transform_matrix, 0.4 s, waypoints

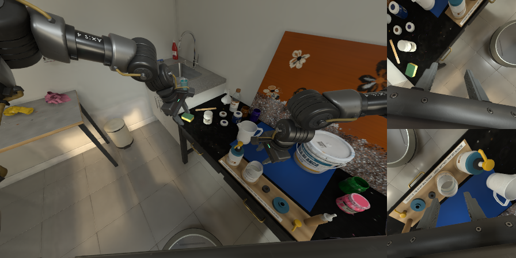R 422 -321 263, 21 -2 -98, 97 10 20, 50. L 574 14 369, 15 -34 -93, -85 43 -29, 55. Base. Head -3 46. Camera 131 -5 748, 69 -4 -72, -5 -100 0
right matrix: -0.097 0.974 0.207 0.422 0.994 0.104 -0.023 -0.321 -0.044 0.203 -0.978 0.263; gripper: 0.050
left matrix: -0.502 -0.853 0.145 0.574 -0.834 0.433 -0.342 0.014 0.229 -0.292 -0.929 0.369; gripper: 0.055
base: 0.000 0.000 0.000
head: -0.052 0.803

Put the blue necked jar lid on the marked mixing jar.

right matrix: -0.093 0.974 0.206 0.423 0.995 0.101 -0.027 -0.320 -0.047 0.203 -0.978 0.263
left matrix: -0.504 -0.851 0.148 0.574 -0.832 0.433 -0.347 0.016 0.231 -0.298 -0.926 0.370
base: -0.013 0.001 -0.235
